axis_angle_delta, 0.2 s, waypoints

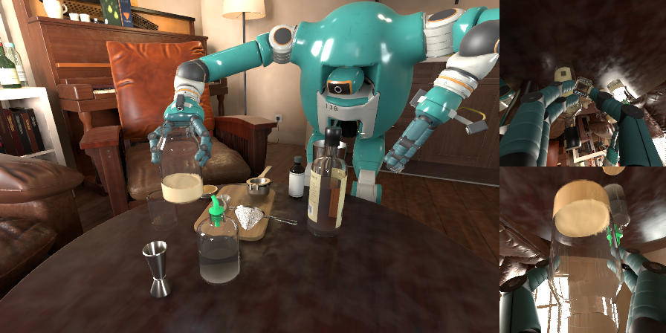R 680 -274 228, 69 29 -67, -39 92 0, 77, tips 0 -45 145, 12 51 147, -12 47 147. L 519 140 228, 14 -44 -89, 96 -17 23, 16, tips 0 17 145, 12 -19 147, -12 -13 146. Camera 1090 85 402, -85 -40 -35, -42 91 -1

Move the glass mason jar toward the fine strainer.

right position: -2.8 4.0 0.8; rotation: 0.08 0.02 1.00 6.3; gripper: 6.2; thumb: 0.0 3.2 -0.7; index: 0.0 -2.8 -0.3; middle: 0.0 -2.8 -0.4
left position: 1.1 -0.2 1.2; rotation: -0.43 0.20 0.88 6.3; gripper: 0.1; thumb: 0.0 -0.2 -0.1; index: 0.0 0.5 -0.1; middle: 0.0 -0.2 0.0
